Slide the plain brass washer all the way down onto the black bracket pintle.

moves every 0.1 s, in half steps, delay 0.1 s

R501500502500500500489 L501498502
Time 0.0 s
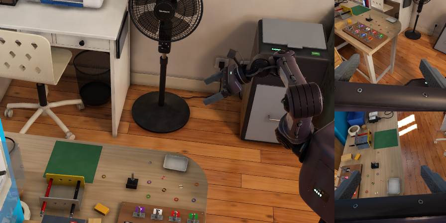C544 R551803589420560502510509599110e610742518 L608832441454540580588504548110e714826393

R498502501
R491508498499500498477
R482518495498500494500
R471528492500502492473
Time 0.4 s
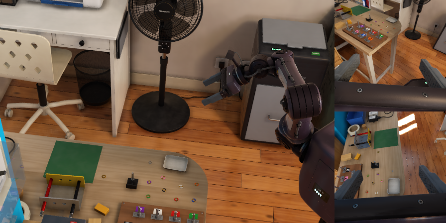C544 R549804589421561502510509599096e610743517 L608832441454540580588504548110e714826393

R456538486500502487500
R442548481500502485488
R435556477499502484500
R431560477499502482489
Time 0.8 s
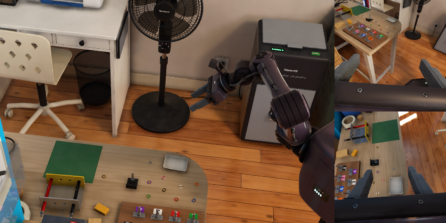C544 R538814584428569503512508599064e601747514 L608832441454540580588504548110e714826393

R428562473499504482500
R429562473499504482488e458540479
R430562475499502482500e458538485
R428560475501502481489e456540492
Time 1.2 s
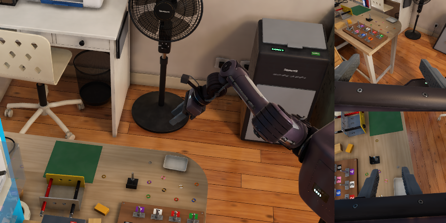C544 R522828578439579504515507599041e590756509 L608832441454540580588504548110e714826393

R428560473501502481500
R428560473499502482500
R428560475499504482500
R429560473499504482500
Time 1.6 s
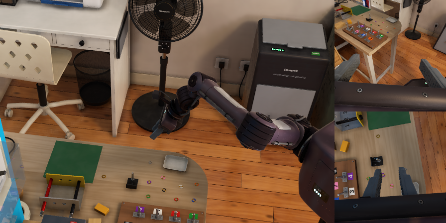C544 R505842571452588505518505598030e580764508 L608832441454540580588504548110e714826393

R429560473499502482500
R430560475499502482500
R431558478499502484500
R434558482500502485500
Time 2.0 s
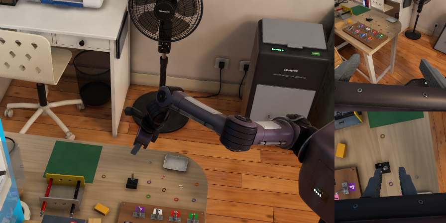C544 R489856565466594505520502598030e569773514 L608832441454540579588504548110e714826393

R440558486501502489500
R444558494500502494500
R452556500499500496500
R460550505499500498500
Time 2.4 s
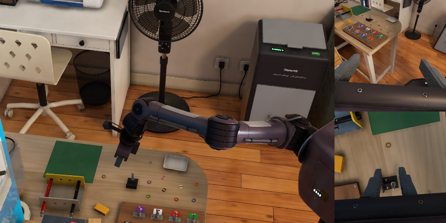C544 R475869562474596506522500598030e559782523 L608832442454540579588504548110e714826393

R471538507
R483524505 L504500501
R494510502
R500500500
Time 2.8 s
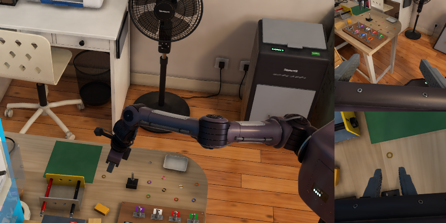C544 R469878563475597506522500598030e554789531 L608832442454540579588504548110e714826393

hold
hold
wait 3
R504496501
hold
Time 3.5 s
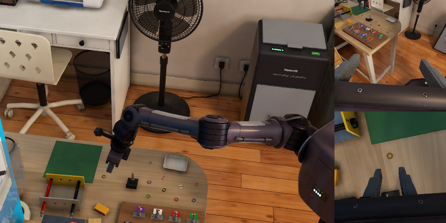C544 R469878563475597506522500598030e554790531 L608832442454540580588504548110e714826393

hold
hold
R498504501
R490512503
R479524506
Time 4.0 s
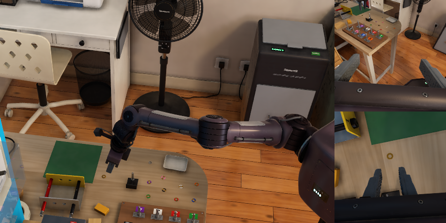C544 R469878563475597506522500598030e554790531 L608832442454540580588504548110e714826393

R473534508
R471536508
R475538507
R485534504
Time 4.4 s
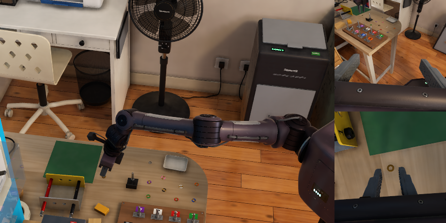C544 R462886565475597506522500598030e550797539 L608832442454540579588504548110e714826393

R494530502500500500493
R502522499
R504512501
R503504497
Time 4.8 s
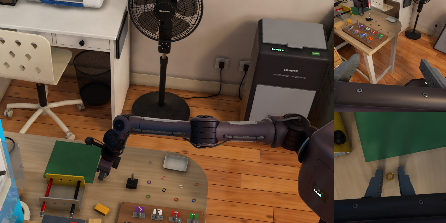C544 R460893566475597506522500598023e549804544 L608832442454540579588504548110e714826393

hold
hold
R501502498500500500495
hold
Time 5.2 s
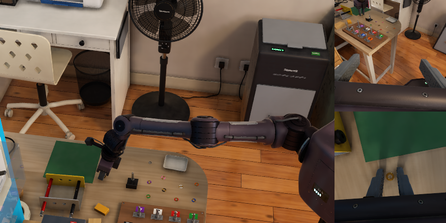C544 R460893565475597506522500598018e549804544 L608832442454540580588504548110e714826393

R502502501
hold
R502502501500498500495
hold
R504502501500500500496
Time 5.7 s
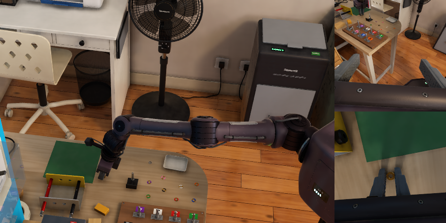C544 R460893565475597506521500598015e549804545 L608832442454540580588504548110e714826393

hold
hold
hold
R506496500
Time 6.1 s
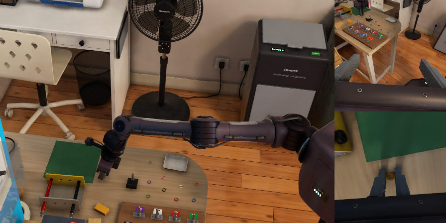C544 R460893565475597506522500598015e549804544 L608832442454540580588504548110e714826393

R510486499
R513470496
R520456496
R527444494
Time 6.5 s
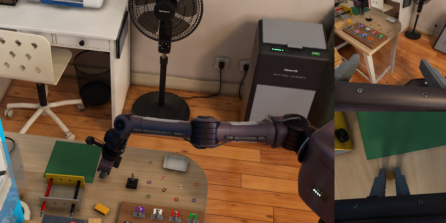C544 R461890565475597506522500598015e550801541 L608832442455540580588504548110e714826393

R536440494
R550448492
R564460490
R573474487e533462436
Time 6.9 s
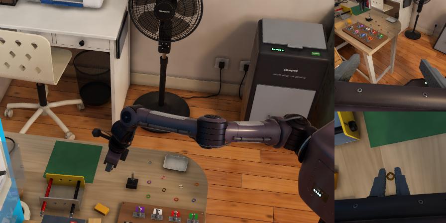C544 R469878564475597505521500598015e554791531 L608832442455540580588504548110e714826393

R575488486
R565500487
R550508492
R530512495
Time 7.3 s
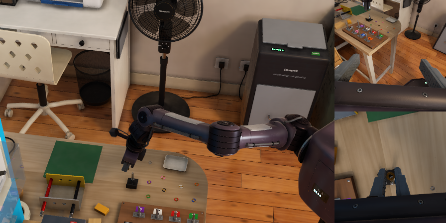C544 R484875561474597506521500598014e561784518 L608832442455540580588504548110e714826393

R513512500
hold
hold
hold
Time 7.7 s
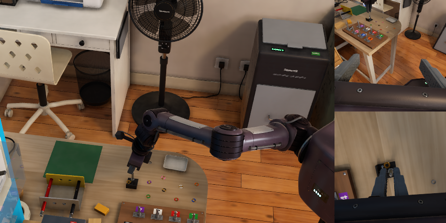C544 R488878560475597506521500598011e562785515 L608832442454540580588504548110e714826393

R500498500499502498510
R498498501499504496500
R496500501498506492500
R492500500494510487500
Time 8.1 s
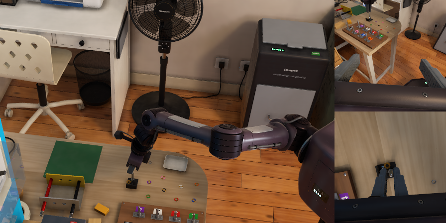C544 R488877560477597506523500597011e562784516 L608832442454540580588504548110e714826393

R489500499493514483500
R485500500492516481500
R485504500492516481500
R490510501495514483500
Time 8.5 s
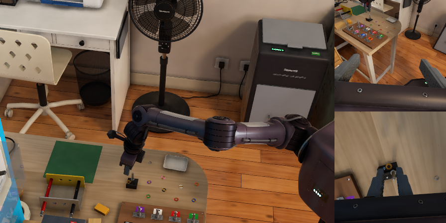C544 R485878560489599503532501595021e557785526 L608832442454540580588504548110e714826393

R496522499497508488500
R499532498496504495500
R504538499499502498500
R504536499
